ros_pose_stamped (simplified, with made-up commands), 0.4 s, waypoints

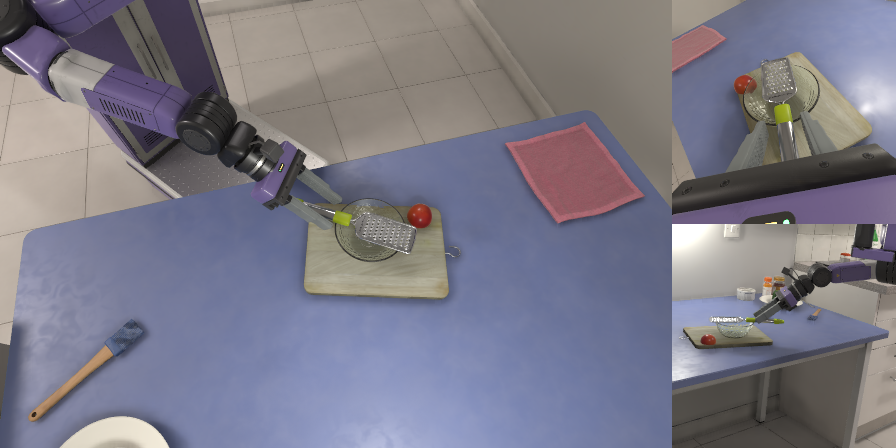R 743 -220 88, 73 26 -64, 33 -94 0, 48. Camera 962 -493 704, -28 37 -89, 79 61 1
pose: {position: {x: 0.7426, y: -0.2204, z: 0.0876}, orientation: {x: -0.891, y: -0.154, z: -0.421, w: 0.071}}
gripper: {position: 0.0477}

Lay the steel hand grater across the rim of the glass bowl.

pose: {position: {x: 0.7250, y: -0.2276, z: 0.1346}, orientation: {x: -0.891, y: -0.153, z: -0.421, w: 0.071}}
